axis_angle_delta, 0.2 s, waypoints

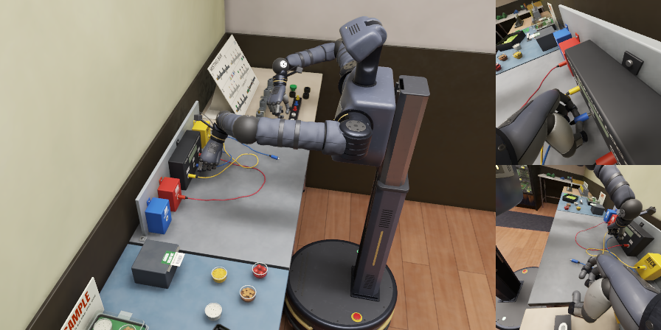R 339 -238 979, -38 15 -91, 37 93 0, 14, tips 17 26 107, 17 68 107, 6 44 74, -10 40 66, -21 39 60. L 624 82 894, 34 -14 -93, -3 -99 14, 2, tips 19 -34 106, 19 -57 107, 7 -45 62, -10 -43 56, -22 -41 51. Base. Camera 144 1410 1985, 17 -77 -61, -98 -21 0

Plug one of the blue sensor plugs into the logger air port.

right position: 0.0 0.0 0.0; gripper: 1.4; thumb: 0.0 0.0 -0.1; index: 0.0 0.0 0.0; middle: 0.0 0.0 0.0; ring: 0.0 0.0 0.0; little: 0.1 0.0 0.0
left position: 0.6 -0.1 0.1; rotation: -0.20 -0.98 -0.08 0.2; gripper: 0.0; thumb: 0.1 -1.0 -0.5; index: 0.2 1.0 -0.6; middle: 0.0 0.0 0.0; ring: 0.0 0.0 0.0; little: 0.1 0.0 0.1
base: 0.0 0.0 0.0
